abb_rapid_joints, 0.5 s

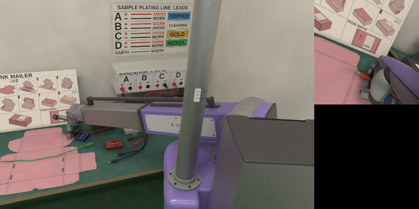R joints -56 72 311 -26 -42 67, 567 697 -2, -7 21 -97, 99 14 -4, 5, tips 18 31 103, 18 65 105, 7 36 87, -8 32 78, -18 32 70. Torso joints 689. Base. Camera -589 265 819, 88 -1 -47, 2 -100 5
MoveAbsJ [-55.8,72.1,310.6,-26.5,-42.3,67.1], vmax, fine, tool0;
g_MoveTo 4.5;
Set_thumb [17.8,30.8,103.5];
Set_index [18.0,64.8,104.9];
Set_middle [6.6,35.9,86.8];
Set_ring [-8.2,31.6,78.2];
Set_little [-18.0,32.0,70.4];
Set_torso [688.8];
Set_base [0.0,0.0,0.0];

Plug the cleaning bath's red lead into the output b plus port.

MoveAbsJ [-55.9,72.0,311.5,-26.6,-42.3,67.3], vmax, fine, tool0;
g_MoveTo 0.0;
Set_thumb [17.8,34.8,103.9];
Set_index [18.9,57.1,103.2];
Set_middle [6.6,35.9,86.9];
Set_ring [-8.2,31.4,77.8];
Set_little [-17.8,32.2,71.0];
Set_base [-0.1,0.0,0.0];
